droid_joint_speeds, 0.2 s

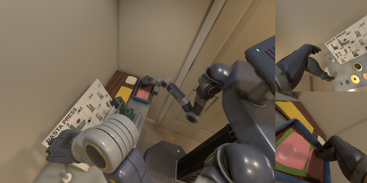R joints -18 -5 46 113 10 -52 -27, 451 -394 828, 26 -33 -91, 95 -7 30, 0, tips 15 39 125, 17 52 126, 7 45 63, -10 43 57, -22 41 51. L joints 50 95 -45 84 69 -103 25, 537 293 1186, 0 0 -100, -100 0 0, 96, tips 15 12 123, 21 -106 124, 4 -106 125, -13 -107 122, -28 -104 102. Torso joints 548. Base. Camera 387 378 1603, 8 -66 -74, -96 -26 12

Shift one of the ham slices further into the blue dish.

[0.02, 0.09, 0.04, 0.08, 0.01, -0.15, -0.07, 0.76, -0.005, -0.134, 0.006, -0.014, 0.132, 0.004, 0.000, -0.001, 0.042, 0.000, -0.005, 0.022, 0.002, -0.014, 0.028, 0.00, 0.00, 0.00, 0.00, 0.00, 0.00, 0.00, 0.00, 0.000, 0.000, 0.000, 0.000, 0.000, 0.000, 0.000, 0.000, 0.000, 0.000, 0.000, 0.000, 0.000, 0.000, 0.000, 0.000, 0.000, 0.000, 0.00]
